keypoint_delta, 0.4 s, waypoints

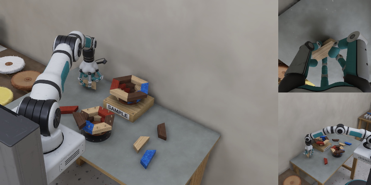R -208 1005 1495, 0 100 0, -40 0 -92, 42, tips 0 -26 152, 26 -8 108, 18 25 150, -18 25 150, -25 -9 108. Base. Camera 1048, 5 58 82, 100 -8 0

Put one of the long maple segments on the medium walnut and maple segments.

R501456442507500479494500522t500503498i500500500m500498499r501497499l500500500 B500500500
